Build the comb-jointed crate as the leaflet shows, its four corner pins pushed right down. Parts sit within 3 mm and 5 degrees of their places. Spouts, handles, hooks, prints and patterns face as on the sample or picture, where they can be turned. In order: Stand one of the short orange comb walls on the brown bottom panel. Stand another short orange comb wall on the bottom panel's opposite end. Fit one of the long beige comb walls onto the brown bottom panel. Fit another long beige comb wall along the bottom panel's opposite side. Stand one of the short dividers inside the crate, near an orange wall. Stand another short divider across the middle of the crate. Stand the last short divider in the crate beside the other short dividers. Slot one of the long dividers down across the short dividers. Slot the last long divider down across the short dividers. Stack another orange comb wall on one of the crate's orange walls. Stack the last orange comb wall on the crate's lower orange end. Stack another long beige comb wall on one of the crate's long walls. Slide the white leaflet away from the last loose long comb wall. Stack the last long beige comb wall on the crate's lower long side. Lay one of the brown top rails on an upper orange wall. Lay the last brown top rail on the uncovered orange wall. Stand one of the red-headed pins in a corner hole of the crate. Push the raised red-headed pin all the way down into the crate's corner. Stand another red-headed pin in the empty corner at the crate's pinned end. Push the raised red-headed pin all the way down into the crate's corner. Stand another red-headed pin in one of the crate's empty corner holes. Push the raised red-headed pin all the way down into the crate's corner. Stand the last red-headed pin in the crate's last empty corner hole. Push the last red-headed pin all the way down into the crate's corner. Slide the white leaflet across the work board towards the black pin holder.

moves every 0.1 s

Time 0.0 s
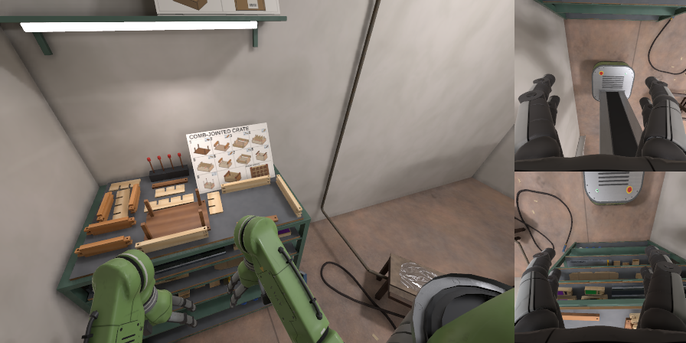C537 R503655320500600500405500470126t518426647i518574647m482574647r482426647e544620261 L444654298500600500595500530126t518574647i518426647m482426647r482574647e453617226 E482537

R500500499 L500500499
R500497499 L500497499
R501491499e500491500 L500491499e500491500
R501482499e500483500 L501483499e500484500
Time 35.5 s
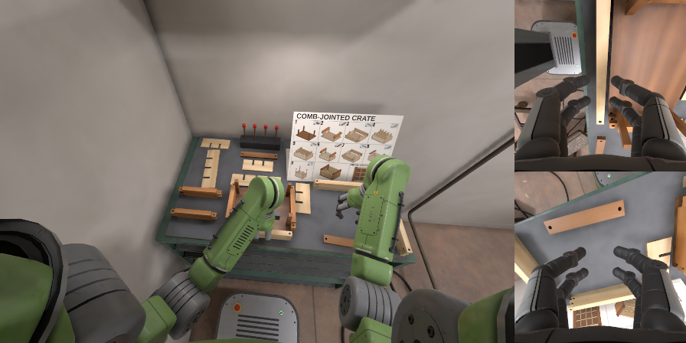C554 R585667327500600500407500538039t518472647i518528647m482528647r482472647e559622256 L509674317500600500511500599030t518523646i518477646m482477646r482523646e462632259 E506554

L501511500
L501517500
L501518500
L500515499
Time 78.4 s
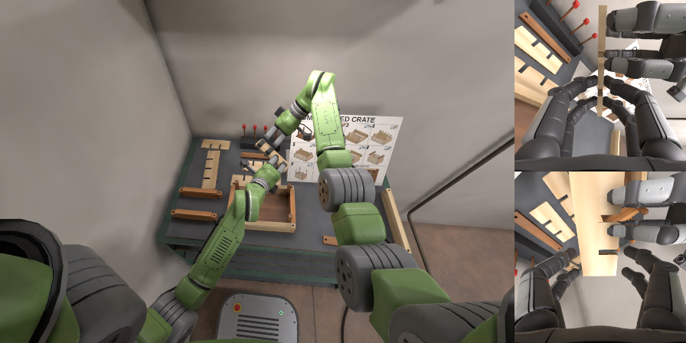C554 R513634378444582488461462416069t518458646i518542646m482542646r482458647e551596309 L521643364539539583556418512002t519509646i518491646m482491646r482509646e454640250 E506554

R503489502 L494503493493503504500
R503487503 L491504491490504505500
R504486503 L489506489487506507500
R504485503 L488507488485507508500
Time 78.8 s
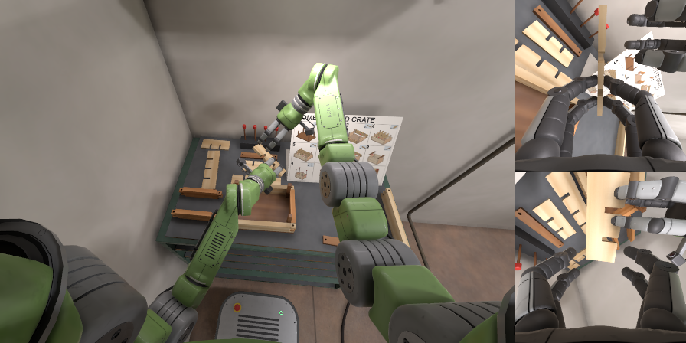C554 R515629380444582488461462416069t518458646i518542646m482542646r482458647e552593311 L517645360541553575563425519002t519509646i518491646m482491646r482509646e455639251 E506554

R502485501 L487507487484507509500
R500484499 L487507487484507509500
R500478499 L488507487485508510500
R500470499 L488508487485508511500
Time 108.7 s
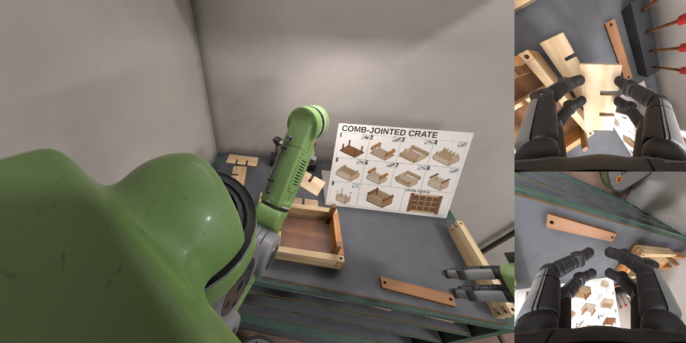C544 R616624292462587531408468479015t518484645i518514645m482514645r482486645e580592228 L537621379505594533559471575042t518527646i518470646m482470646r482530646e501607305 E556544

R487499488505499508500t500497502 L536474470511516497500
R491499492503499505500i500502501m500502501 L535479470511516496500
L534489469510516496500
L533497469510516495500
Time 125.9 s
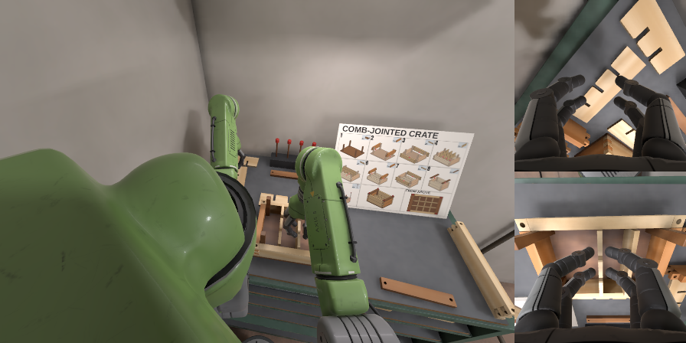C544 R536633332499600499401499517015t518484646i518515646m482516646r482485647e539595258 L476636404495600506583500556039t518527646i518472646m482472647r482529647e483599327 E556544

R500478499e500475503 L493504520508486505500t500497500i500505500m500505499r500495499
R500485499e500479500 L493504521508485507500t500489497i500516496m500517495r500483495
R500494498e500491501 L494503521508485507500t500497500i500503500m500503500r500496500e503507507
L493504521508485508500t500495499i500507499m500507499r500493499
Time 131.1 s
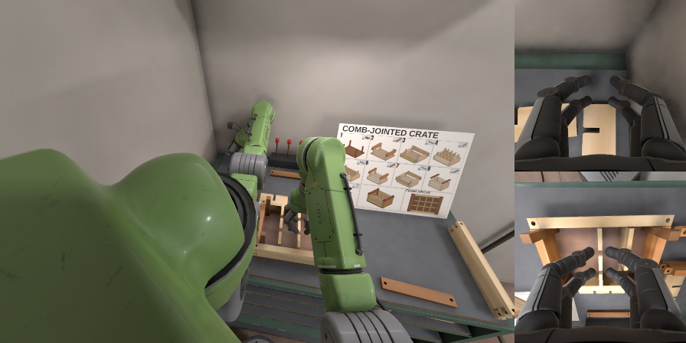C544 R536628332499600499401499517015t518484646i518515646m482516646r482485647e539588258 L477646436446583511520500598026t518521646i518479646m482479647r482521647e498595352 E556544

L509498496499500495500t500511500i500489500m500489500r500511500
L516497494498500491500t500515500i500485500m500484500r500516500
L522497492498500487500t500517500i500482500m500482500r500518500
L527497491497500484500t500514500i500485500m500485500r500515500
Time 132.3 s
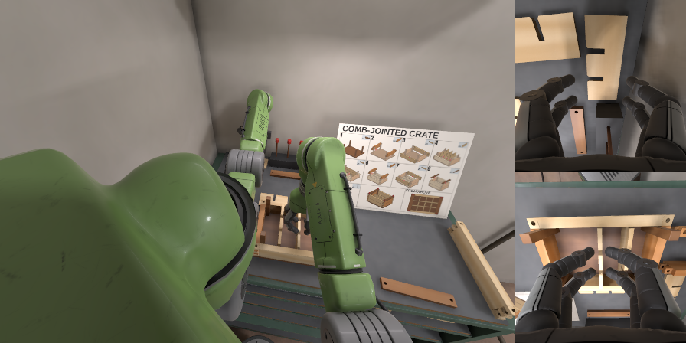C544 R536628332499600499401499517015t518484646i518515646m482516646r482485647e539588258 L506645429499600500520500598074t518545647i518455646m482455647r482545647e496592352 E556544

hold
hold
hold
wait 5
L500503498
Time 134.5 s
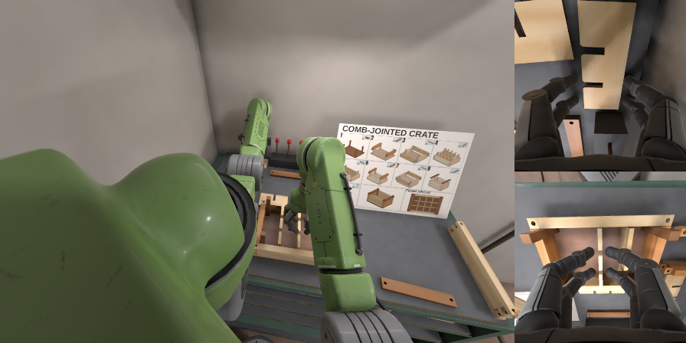C544 R536628332499600499401499517015t518484646i518515646m482516646r482485647e539588258 L507653429500600500520500598065t518541647i518459646m482458647r482544647e496596352 E556544

Lt500495500i500505500m500505500r500495500
Lt500495500i500505500m500505500r500495500
L499500498t500495500i500505500m500505500r500495500
Lt500499500i500500501m500505500r500495500
Lm500505500r500495500
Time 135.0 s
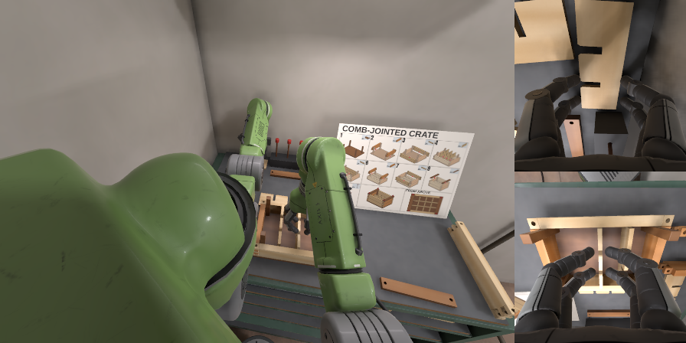C544 R536628332499600499401499517015t518484646i518515646m482516646r482485647e539588258 L507653429500600500520500598058t518536647i518463647m482462647r482541647e496596353 E556544

Lm500500499r500495500
Lr500495500
Lm500499500r500495500
Li500500499r500495500
Lr500495500
Lr500495500
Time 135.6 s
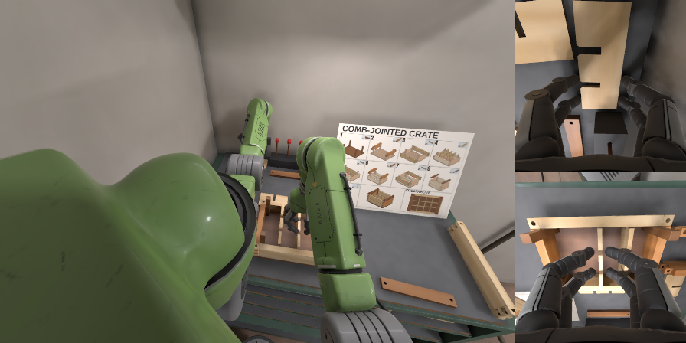C544 R536628332499600499401499517015t518484646i518515646m482516646r482485647e539588258 L507653429500600500520500598059t518537647i518462647m482462647r482537647e496596352 E556544

hold
Lr500495500
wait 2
Lt500495499i500507500m500507499r500493499
Lt500485497i500521496m500521496r500479495
Lt500476493i500534490m500534490r500466489
Lt500473492i500537488m500537488r500462487
Lt500474492r500463487
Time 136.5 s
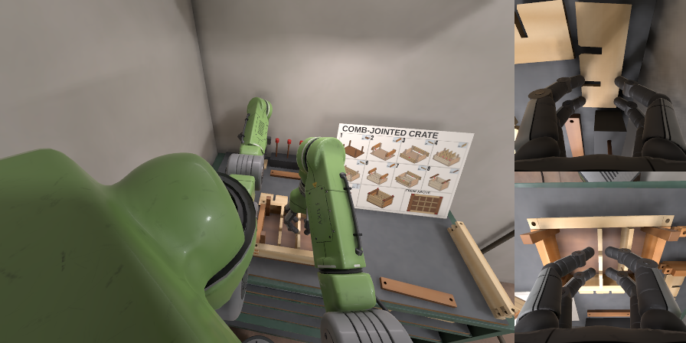C544 R536628332499600499401499517015t518484646i518515646m482516646r482485647e539588259 L507652430500600500520500598042t518528645i518470645m482470645r482531646e496596353 E556544

Lt500482494i500529490m500530490r500469489
Li500530489m500531489r500467488
Lt500481494
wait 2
R506498499 L500498497
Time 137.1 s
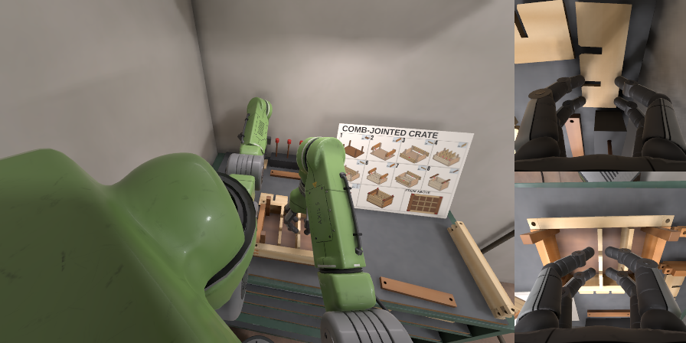C544 R536628332499600499401499516015t518484646i518515646m482516646r482485647e539588259 L507652430500600500520500598042t518528645i518470645m482470646r482531646e496596353 E556544

R514495498500501500500 L500490497
R526491496500503500500 L500476498
R537489494500504500500 L500462498
R547488492500505500500 L499451497
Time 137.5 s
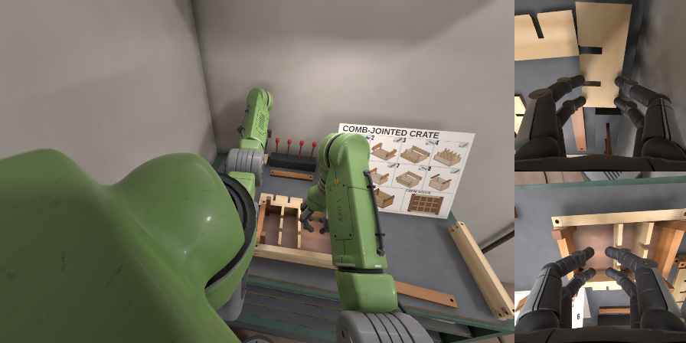C544 R548625331499600499402499521015t518484646i518515646m482516646r482485647e543585257 L507642429500600500520500598042t518528645i518470645m482470646r482530646e496592352 E556544

R552489491500506500500 L499446497
R554494490500507499500 L499445498
R554501488500507499500 L501446497
R554506485500506499500 L506452490500501500500
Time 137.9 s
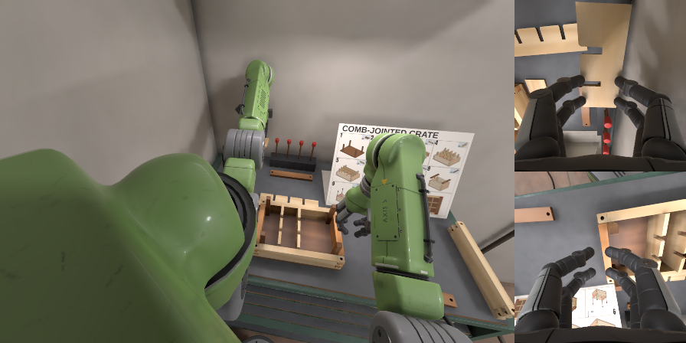C544 R571624327499600499405500530015t518484646i518515646m482516646r482485647e553584255 L507619428500600500520500598042t518528645i518470645m482470646r482530646e496577354 E556544

R554506482500506500500 L513462480500502500500
R553506478500507500500 L522485469500503500500
R551506474500507499500 L528507462499504500500
R548506471501507499500 L529524460499504500500
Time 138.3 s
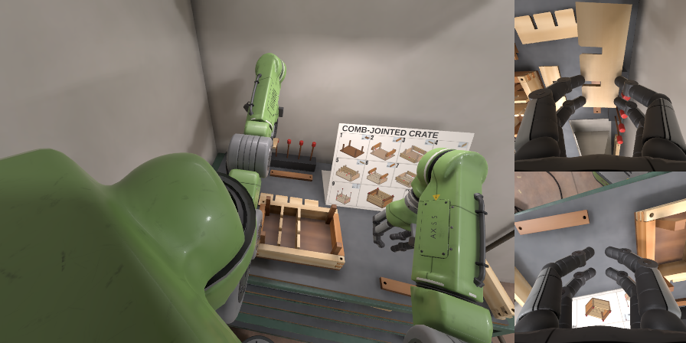C544 R593626318499600499408499539015t518484646i518515646m482516646r482485647e563586251 L516615416500600500524500597042t518528645i518470645m482470646r482530646e500576345 E556544

R546506468501506499500 L527530462499504500500
R544506465500506499500 L526533463499504500500
R541505462499506499500e515501480 L526533464499504500500
R539505459500507500500 L525534464499504500500e508527473
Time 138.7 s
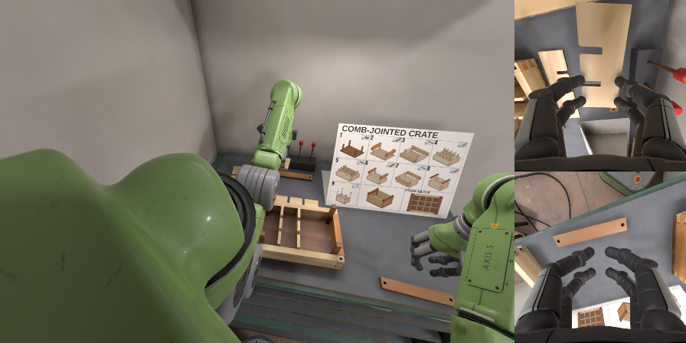C544 R612629303499600500412500548015t518484646i518515646m482516646r482485647e570589243 L527629401500600500530500595042t518528645i518470645m482470646r482530646e503589333 E556544

R537506457500506500500 L525532465499504500500e506521473
R536506456500506499500 L523528468499503500500e505517475
R534505455499506499500e506503489 L519523473500502500500e505517481
R532505453499506500500e510504479 L513518480500502500500e502510491
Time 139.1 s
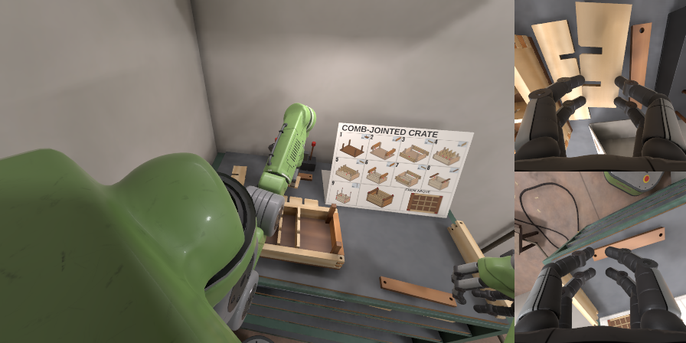C544 R627631285499600500417500555015t518484646i518515646m482516646r482485647e574590233 L536640389500600500534500594042t518528645i518470645m482470646r482530646e505597322 E556544

R530505454500506500500e509504479 L509510487
R527505457500505499500 L508500490
R523505462499504499500 L509492490
R517502472500503500500 L514483486
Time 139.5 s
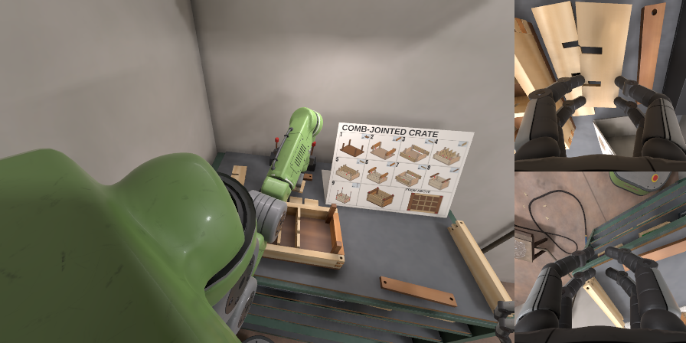C544 R638633268500600500421500561015t518484646i518515646m482516646r482485647e577592225 L540640385500600500534500594042t518528645i518470645m482470646r482530646e506598319 E556544

R511501482500502500500e506505495 L520476481
R505501490 L526469477e512485494
L531466475e515483496
L537468475
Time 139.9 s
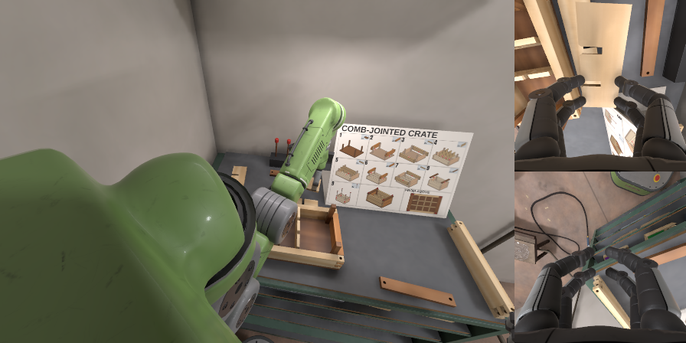C544 R640634265500600500422500562015t518484646i518515646m482516646r482485647e579594223 L550629377500600500534500594042t518528645i518470645m482470646r482530646e510592316 E556544

L540473476499501500500
L544480476
L547485476
L548491475499500499500
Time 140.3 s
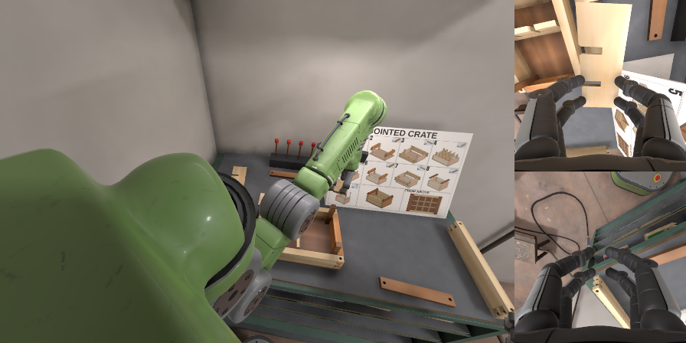C544 R640635265500600500422500562015t518484646i518515646m482516646r482485647e578594223 L572621366499600499535501594042t518528645i518470645m482470646r482530646e519585315 E556544

L547494475497501498500
L546495474494502496500
L545496472491503494500
L541498469488504493500
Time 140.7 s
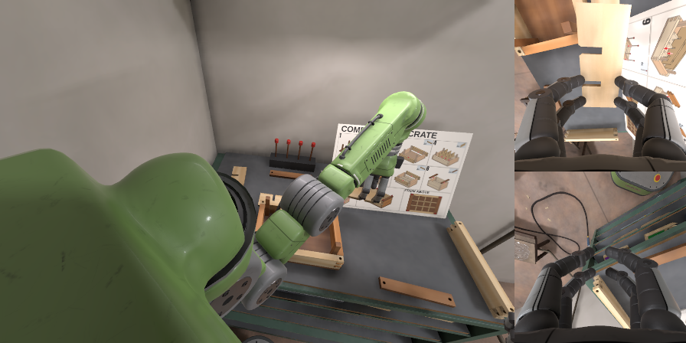C544 R640635265500600500422500562015t518484646i518515646m482516646r482485647e578594223 L591619354504599489538509592042t518528645i518470645m482470646r482531646e530583316 E556544

L537501465485505492500
L533504462485505492500
L531506459486505493500e515509498
L530506457488504494500e513508495
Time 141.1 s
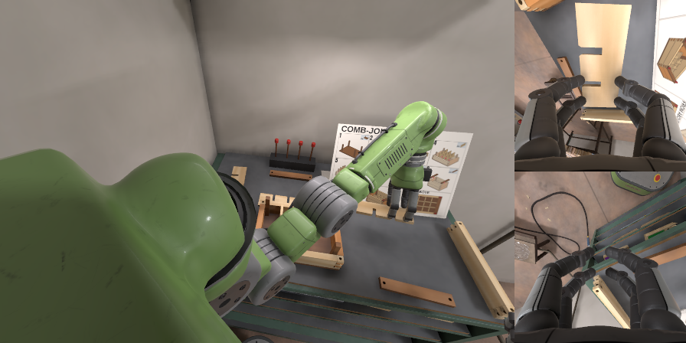C544 R640635265500600500422500562015t518484646i518515646m482516646r482485647e578594223 L606621337511594468546523586042t518528645i518470645m482470646r482531646e537584316 E556544

L529507456489504495500
L529507455490503495500e514513492
L528507456490503496500
L525506461490503496500
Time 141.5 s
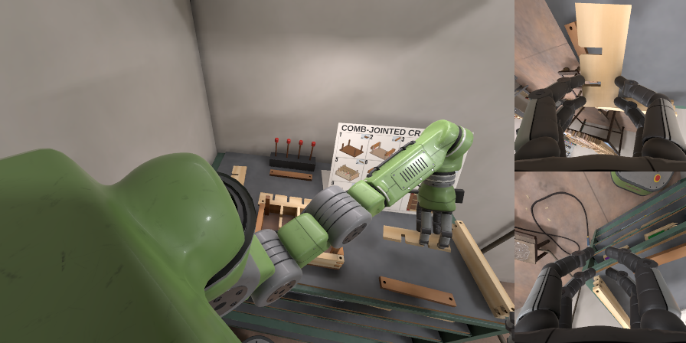C544 R640634265500600500422500562015t518484646i518515646m482516646r482485647e578593223 L619623318513588455552533579042t518528645i518470645m482470646r482531646e543587312 E556544

L521506467490503495500
L514505476492502496500
L508503485494501497500
L503501493
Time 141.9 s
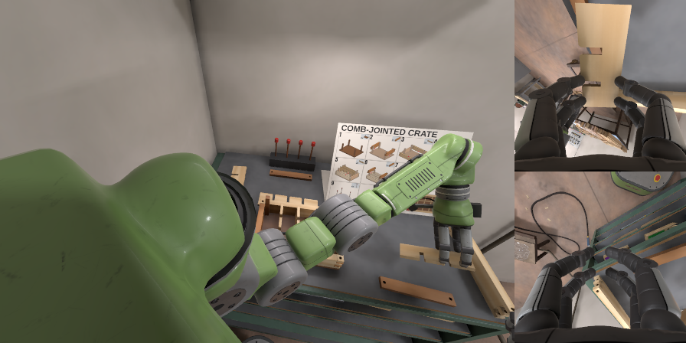C544 R640634265500600500422500562015t518484646i518515646m482516646r482485647e578593223 L625625309515582445555539574042t518528645i518470645m482470646r482531646e547592310 E556544

L500500498
hold
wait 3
R498499501 L498500501
hold
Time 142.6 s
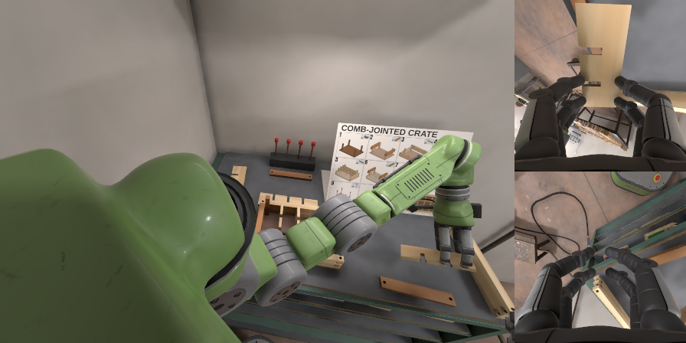C544 R640634265500600500422500562015t518484646i518515646m482516646r482485647e578593223 L625625309516582445555538574042t518528645i518470645m482470646r482531646e547592310 E556544

hold
L498499500
L498499500500501500500
Rt500498500i500503500m500502500r500497499
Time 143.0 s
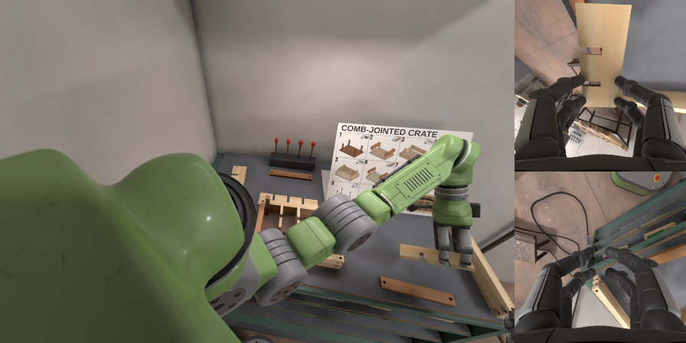C544 R639634265500600500422500562015t518484646i518515646m482516646r482485647e578593223 L625625309515582445556538573042t518528645i518470645m482470646r482531646e547592310 E556544

R497499500501502501500t500496500i500504500m500503500 L499495499
R493499500503503501500t500497500m500503500r500497500 L499491499
R488498500506505502500 L500496499
R484498500508508503500 L501504498
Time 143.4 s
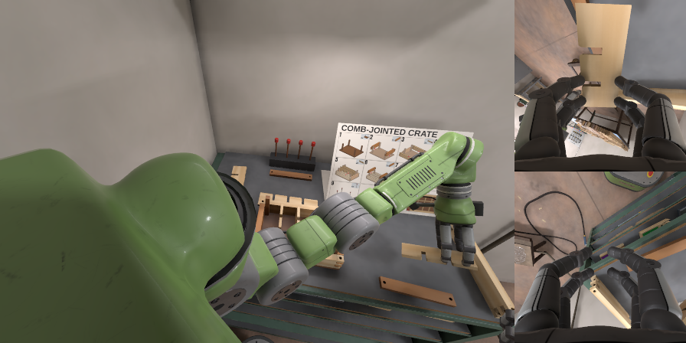C544 R636634265498600506425494566022t518481646i518519646m482519647r482482646e576595222 L625624309515582445556539573042t518528645i518470645m482470646r482531646e548591310 E556544

R480498502510510504500 L500505498
R477498503512511504500 L499502499
R477498503513512504500
R477498504514513503500
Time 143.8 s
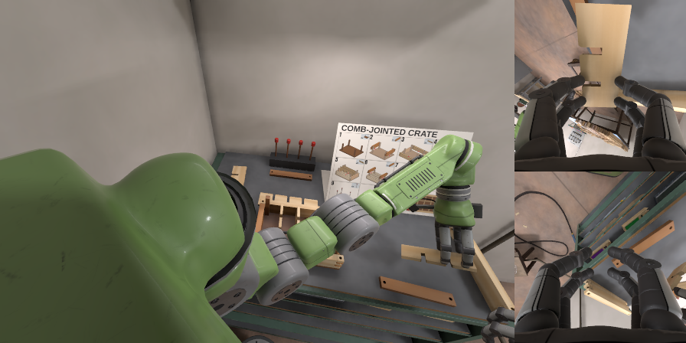C544 R628633267495598522436481575022t518481646i518519646m482519647r482482647e571602216 L626625309515582445556539573042t518528645i518470645m482470646r482531646e548592310 E556544

R477498505514513503500
R478498506513512502500 L499499500
R480498508513512501500
R481498509514512501500
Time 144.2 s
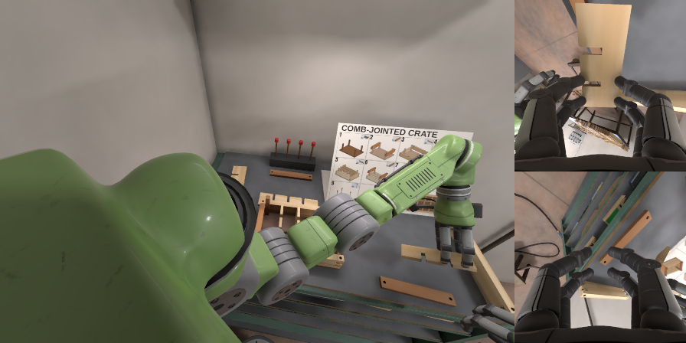C544 R619632271500590543453462580022t518481646i518519646m482519647r482482647e563615211 L626625309515582445556539573042t518528645i518470645m482470646r482531646e548592311 E556544

R482498511514512501500
R484498512514512500500
R485498513514512499500
R486498514514512498500
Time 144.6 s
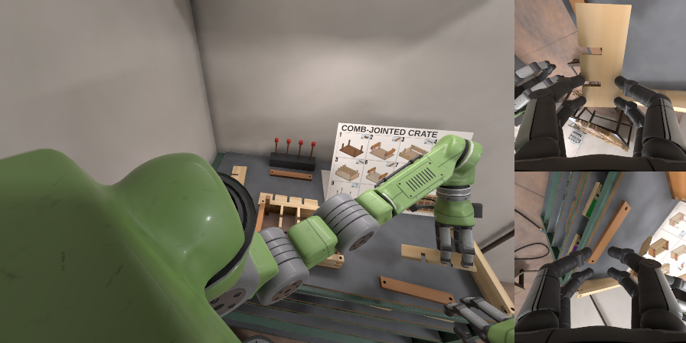C544 R613632277510580559467446578022t518481646i518519646m482519647r482482647e556627207 L626625309515582445556539573042t518528645i518470645m482470646r482531646e548592311 E556544

R488498515513511497500
R490498515511511497500
R491498517511511497500
R491498519512511497500
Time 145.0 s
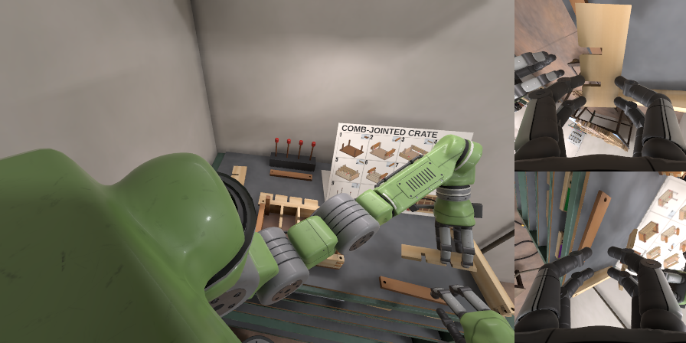C544 R610631283522570568475437573022t518481646i518519646m482519647r482481647e548635204 L626625309515582445556539573042t518528645i518470645m482470646r482531646e549592311 E556544

R493498521513512496500
R493499522513512495500
R493499523513512494500
R493499523512512493500
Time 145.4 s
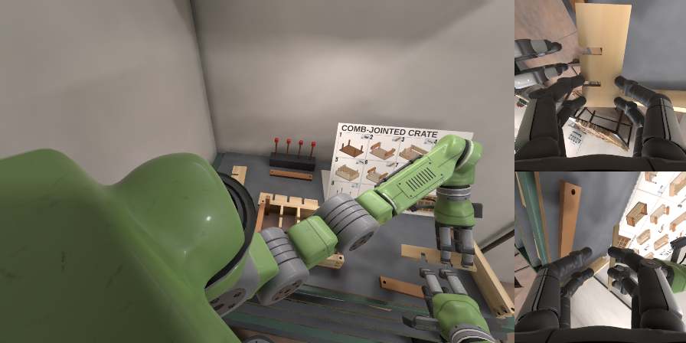C544 R608630293539555574483425564022t518481646i518519646m482519647r482482647e543642200 L626625309515582445556539573042t518528645i518470645m482470646r482531646e548592311 E556544

R494499521511511493500
R496499519510510494500
R497499515507507496500
R498500510504504497500
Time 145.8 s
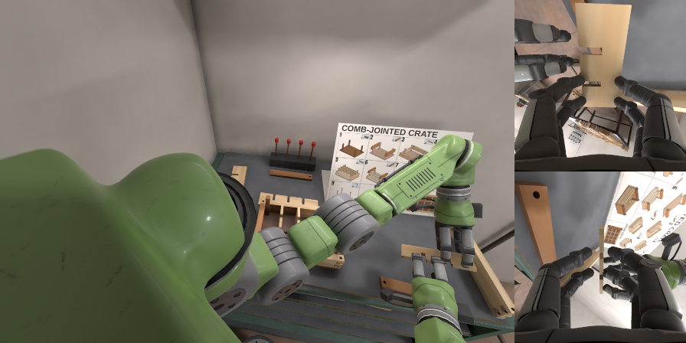C544 R607629302554540574485418556022t518481646i518519646m482519647r482482647e541644198 L626625309515582445556539573042t518528645i518470645m482470646r482531646e549592311 E556544

R498500504502502498500
hold
hold
hold
hold
